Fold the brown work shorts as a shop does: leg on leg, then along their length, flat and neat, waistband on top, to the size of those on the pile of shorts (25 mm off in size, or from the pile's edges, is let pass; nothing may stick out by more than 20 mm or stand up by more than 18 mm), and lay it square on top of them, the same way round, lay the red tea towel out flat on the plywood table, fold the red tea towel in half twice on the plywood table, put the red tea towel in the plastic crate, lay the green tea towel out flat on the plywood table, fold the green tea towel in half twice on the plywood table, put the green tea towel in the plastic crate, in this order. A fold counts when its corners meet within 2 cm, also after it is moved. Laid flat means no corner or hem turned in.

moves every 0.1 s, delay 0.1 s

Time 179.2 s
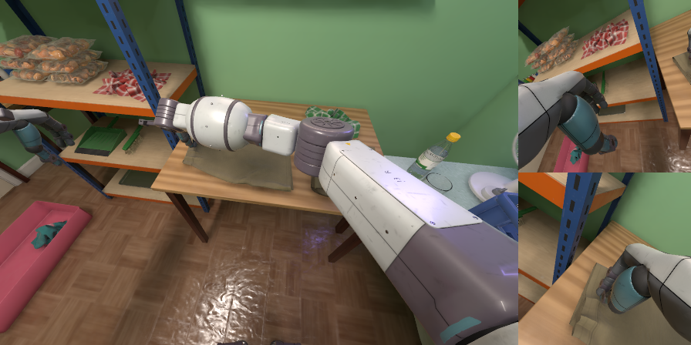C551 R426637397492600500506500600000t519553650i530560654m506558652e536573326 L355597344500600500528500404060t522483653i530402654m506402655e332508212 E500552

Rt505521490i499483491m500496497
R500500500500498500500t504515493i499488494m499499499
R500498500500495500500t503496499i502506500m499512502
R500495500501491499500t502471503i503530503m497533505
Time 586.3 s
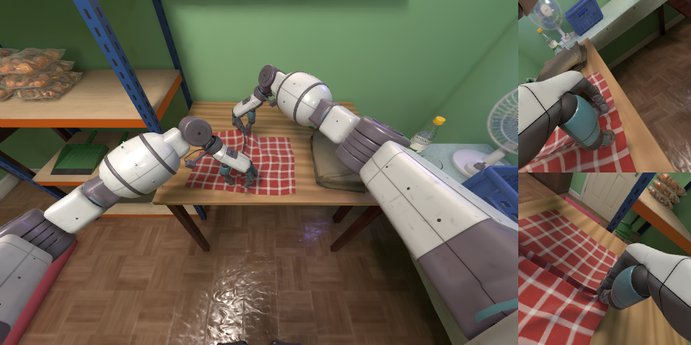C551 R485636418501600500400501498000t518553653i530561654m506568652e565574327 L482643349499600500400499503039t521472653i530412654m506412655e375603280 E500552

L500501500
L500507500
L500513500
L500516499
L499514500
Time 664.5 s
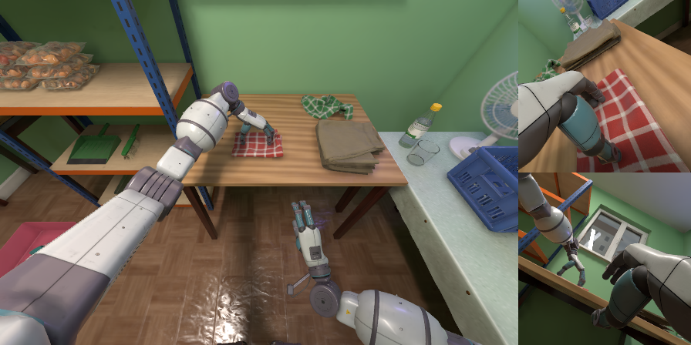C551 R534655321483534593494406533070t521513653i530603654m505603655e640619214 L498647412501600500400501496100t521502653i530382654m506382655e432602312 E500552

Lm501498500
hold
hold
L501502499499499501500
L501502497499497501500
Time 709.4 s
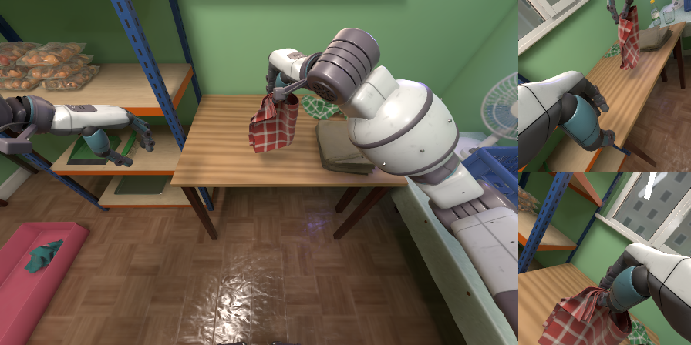C551 R511566375484589544470454583000t522544654i530564655m504565655e620594296 L420585332507599510444512418040t522472653i530412654m506412655e339582226 E500552

R498473509 L497491497503495498500
R499479508 L498493498502496498500
R499485506e498489509 L499495499502497499500
R499493503 L500498500501498500500
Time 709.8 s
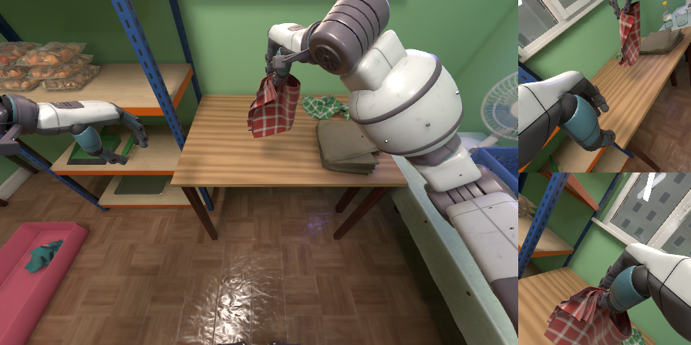C551 R511557378484589544470454583000t522544654i530564655m504565655e616588302 L419582331509599514450516415040t522472653i530412654m506412655e339585223 E500552

R500497501
hold
hold
hold
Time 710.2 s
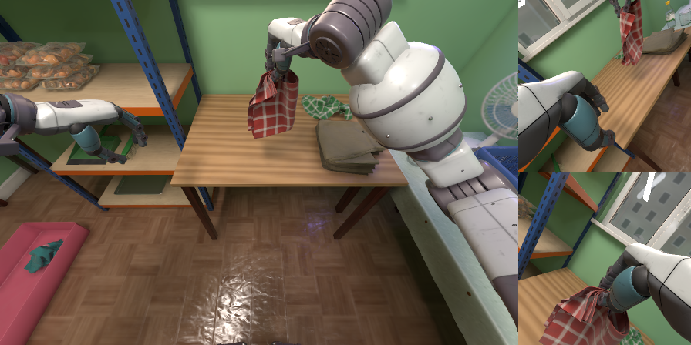C551 R510555379484589544470453583000t522544654i530564655m504565655e616586303 L419581331508599515451517414040t522472653i530412654m506412655e339585222 E500552

hold
hold
hold
hold
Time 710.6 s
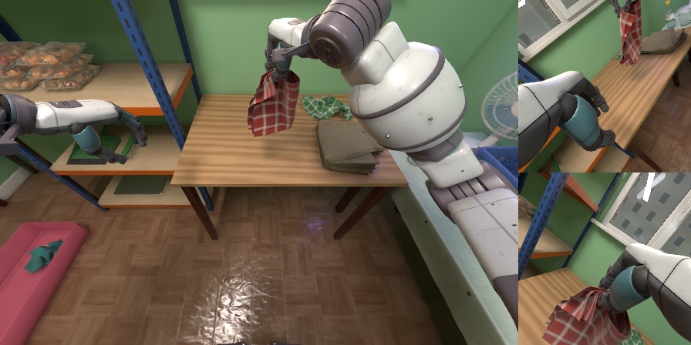C551 R510555379484588544470453583000t522544654i530564655m504565655e616586303 L419581331508599515451517414040t522472653i530412654m506412655e339585222 E500552

Re505494500
Re514482500
Re521471499
R500500500500499500500e523466498
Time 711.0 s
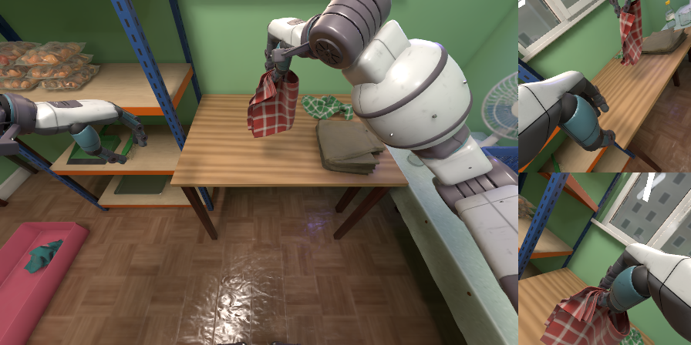C551 R511555379485588544470453583000t522544654i530564655m504565655e618583303 L419581331508599515451517414040t522472653i530412654m506412655e339585222 E500552

Re521466498
Re519467498
Re518466498
Re516466498
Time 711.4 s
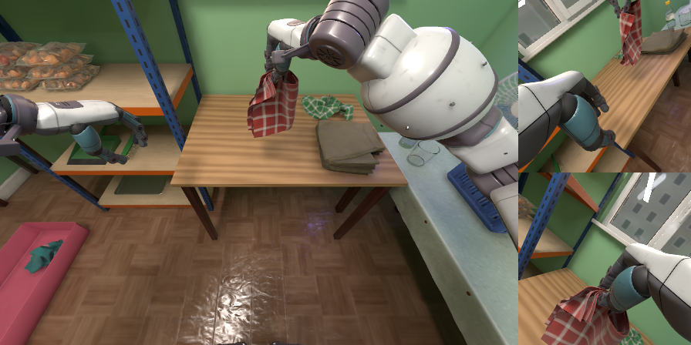C551 R510555379484588544469453583000t522544654i530564655m504565655e627570303 L419581331508599515451517414040t522472653i530412654m506412655e339585222 E500552

Re514467498
Re512467497
Re511467497
Re509469497
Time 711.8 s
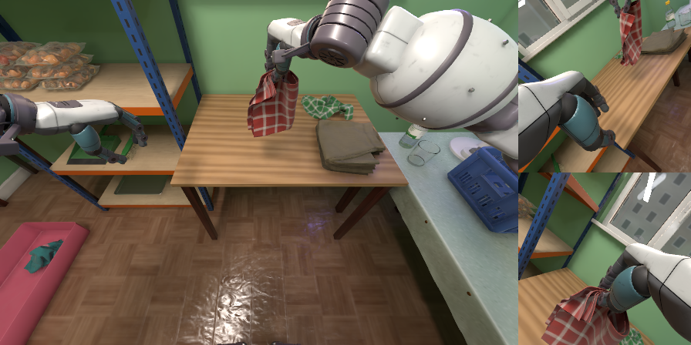C551 R510555379484588544469453583000t522544654i530564655m504565655e633556302 L419581331508599515451517414040t522472653i530412654m506412655e339585222 E500552

hold
hold
hold
L500500500
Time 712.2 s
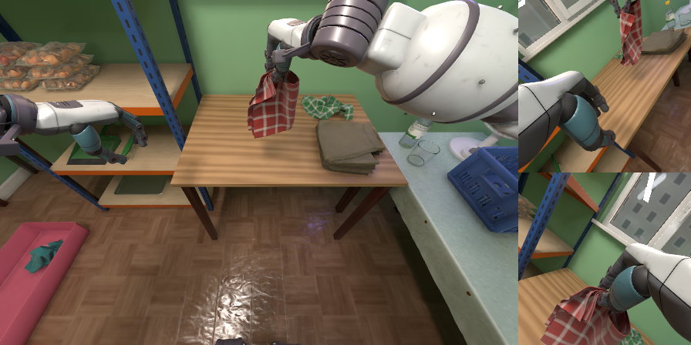C551 R511555379484588544469453583000t522544654i530564655m504565655e635548301 L419581331508599515451517414040t522472653i530412654m506412655e339585222 E500552

hold
hold
hold
B503500495
B507500486
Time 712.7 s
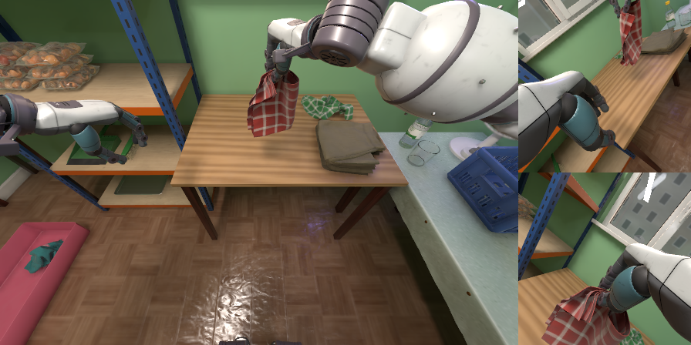C551 R510555379484588544469453583000t522544654i530564655m504565655e635548301 L419581331508599515451517414040t522472653i530412654m506412655e339585222 E500552

B512499475
B517499466
B523498457
B527498449
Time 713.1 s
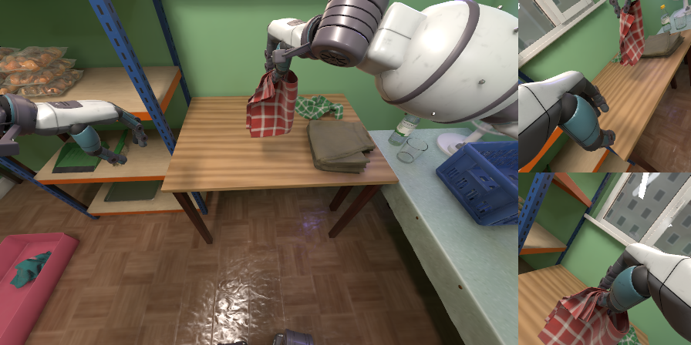C551 R510555379484588544469453583000t522544654i530564655m504565655e635548302 L419581331509598515451517414040t522472653i530412654m506412655e340585223 E500552

B531497441
B534497434
B537496428
B540496423
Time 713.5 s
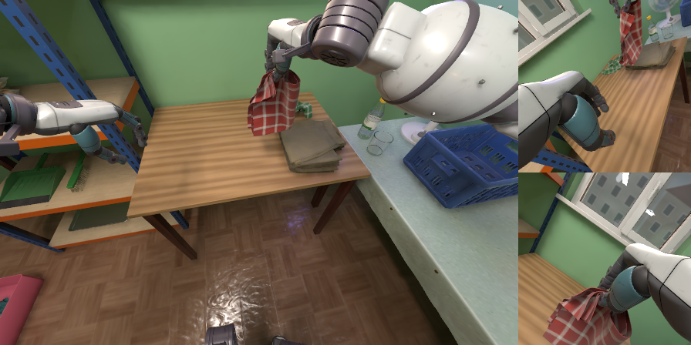C551 R511555379484588544469453583000t522544654i530564655m504565655e635548302 L419581331508599515451517414040t522472653i530412654m506412655e340585223 E500552

B542496419
B543495415
B544495413
B545495412
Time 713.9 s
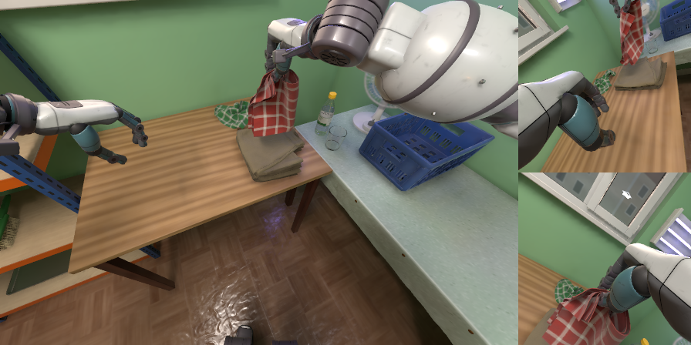C551 R511555379484589544469453583000t522544654i530564655m504565655e635548301 L419581331508599515451517414040t522472653i530412654m506412655e340585222 E500552

B545495413
B544495415
B542495418
B540495421
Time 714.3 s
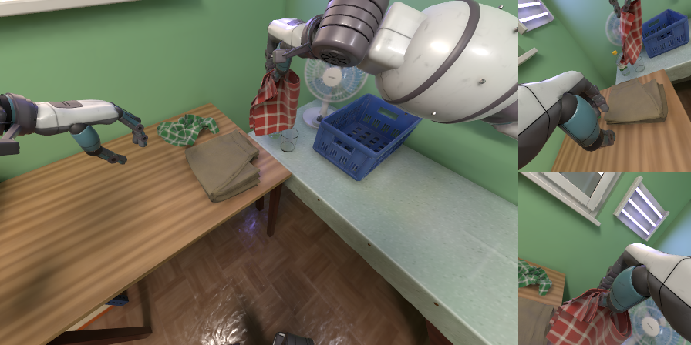C551 R511555379484589544469453583000t522544654i530564655m504564655e635548301 L419581331508599515451517414040t522472653i530412654m506412655e340585222 E500552

B538496426
B535497431
B532497438
B528498446
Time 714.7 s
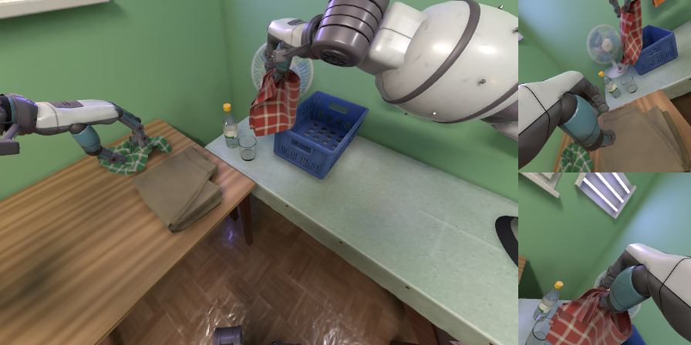C551 R510555379484589544469453583000t521544654i530564655m504564655e635548301 L419581331508599515451517414040t522472653i530412654m506412655e339585222 E500552

B524498455
B519499463
B514499472
B509500482
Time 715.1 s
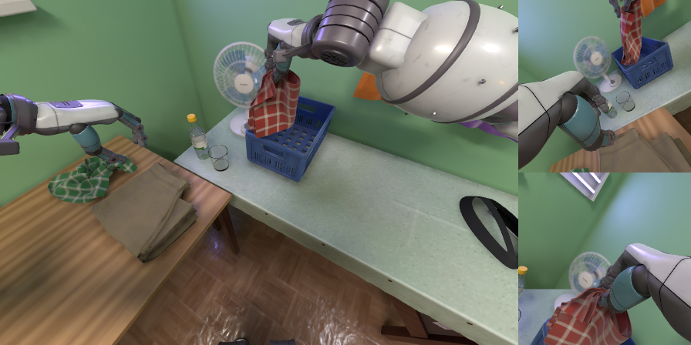C551 R510555379484589544469454583000t521544654i530564655m504564655e635548301 L419581331508599515451517414040t522472653i530412654m506412655e339585222 E500552

B504500492
hold
hold
hold
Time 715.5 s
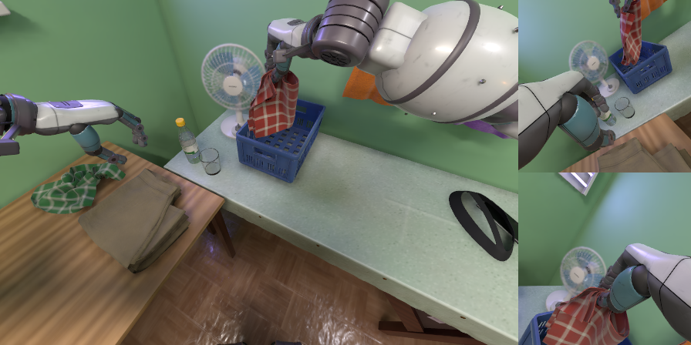C551 R510555379484589544469453583000t521544654i530564655m504564655e635548301 L419581331508599515451517414040t522472653i530412654m506412655e339585222 E500552

hold
hold
hold
hold
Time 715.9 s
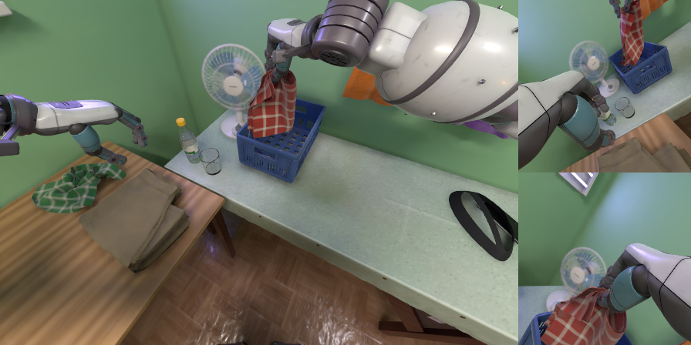C551 R510555379484588544469453583000t521544654i530564655m504564655e635548301 L419581331508599515451517414040t522472653i530412654m506412655e339585222 E500552

hold
hold
hold
hold
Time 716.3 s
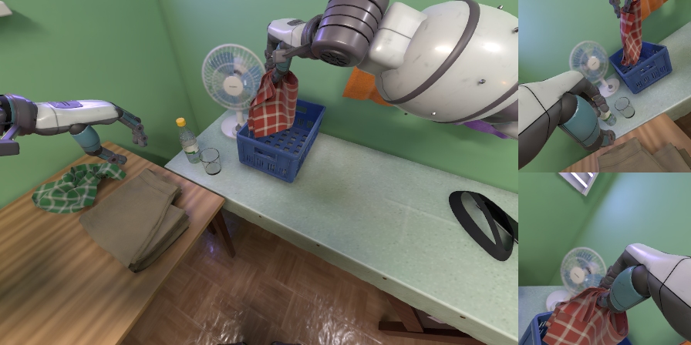C551 R510555379484588544469453583000t521544654i530564655m504564655e635548301 L419581331508599515451517414040t522472653i530412654m506412655e339585222 E500552

hold
hold
hold
hold
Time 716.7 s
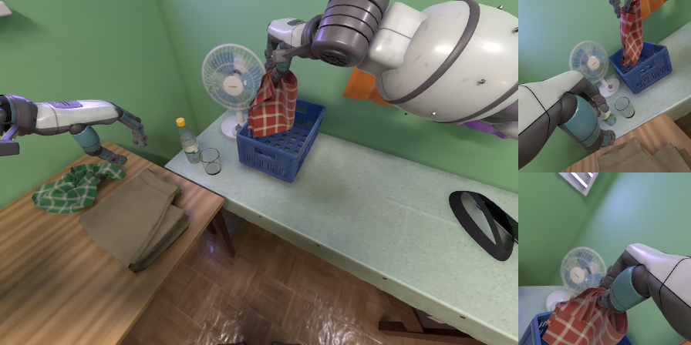C551 R510555379484588544469453583000t521544654i530564655m504564655e635548301 L419581331508599515451517414040t522472653i530412654m506412655e339585222 E500552

hold
hold
hold
hold
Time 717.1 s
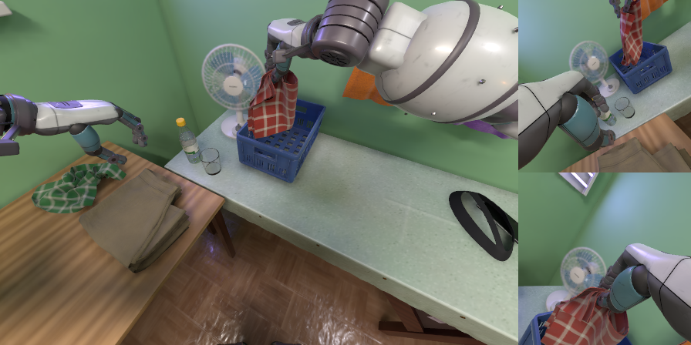C551 R510555379484588544469453583000t521544654i530564655m504564655e635548301 L419581331508599515451517414040t522472653i530412654m506412655e339585222 E500552

hold
hold
hold
hold
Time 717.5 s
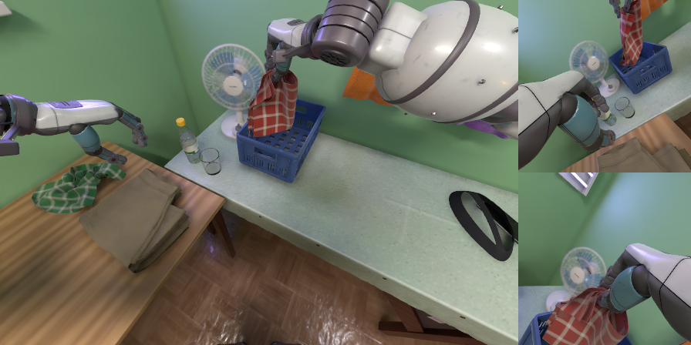C551 R510555379484588544469453583000t521544654i530564655m504564655e635548301 L419581331508599515451517414040t522472653i530412654m506412655e339585222 E500552

hold
hold
hold
hold
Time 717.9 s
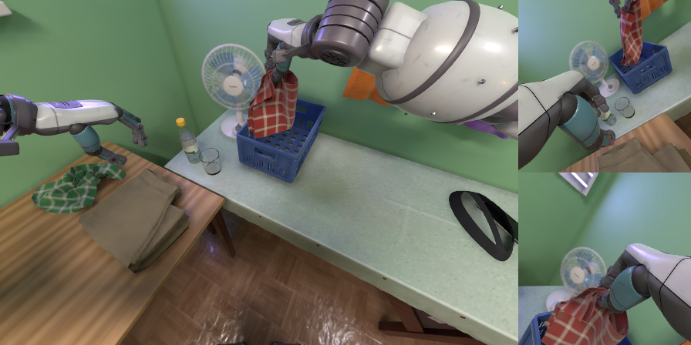C551 R510555379484588544469453583000t521544654i530564655m504564655e635548301 L419581331508599515451517414040t522472653i530412654m506412655e339585222 E500552

hold
hold
R501500503500502500500
R502500507499505500500
R503500511498509500500
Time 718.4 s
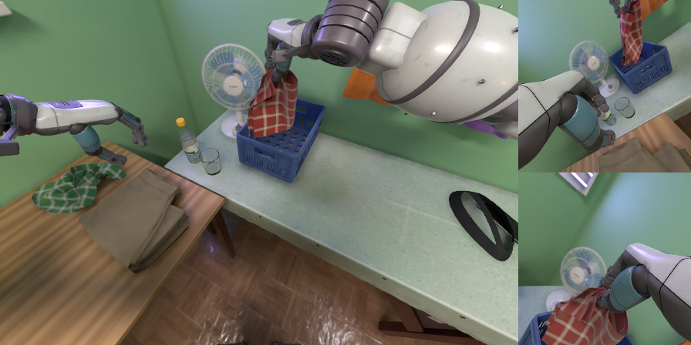C551 R511555380484588544470453583000t521544654i530564655m504564655e635548301 L419581331508599515451517414040t522472653i530412654m506412655e339585222 E500552

R503499513498511500500
R503499512498511499500
R503499511499511499500
R503500509499512499500
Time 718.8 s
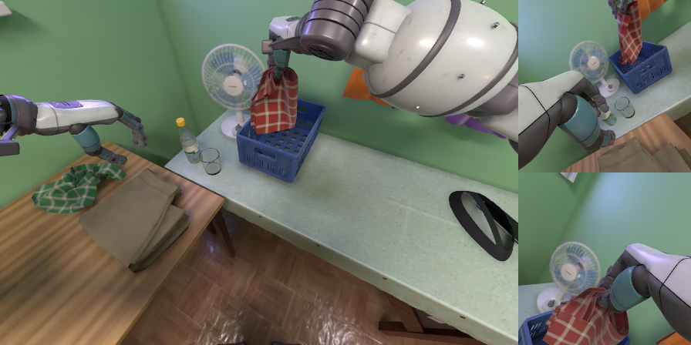C551 R512555384490590543481456588000t521544654i530564655m504564655e630548306 L419581331508599515451517414040t522472653i530412654m506412655e339585222 E500552

R502501507498512500500
R501505506497511499500e485496512
R501511505496511499500e486498511
R501520504495511500500e487503509
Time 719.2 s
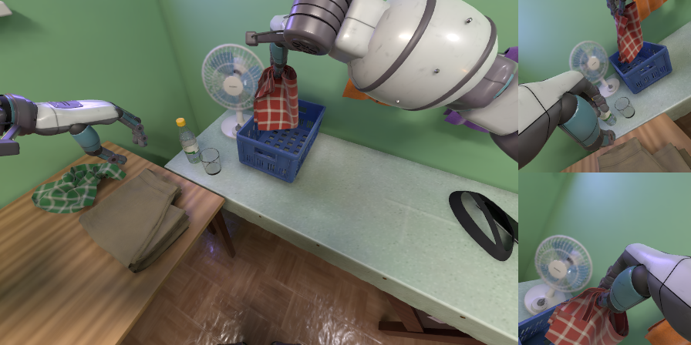C551 R513555387497591541495459591000t521544654i530564655m504564655e624547310 L419581331508599515451517414040t522472653i530412654m506412655e339585222 E500552

R500527504495510500500
R500530503495509500500
R500530502495508500500
R500528501496506500500
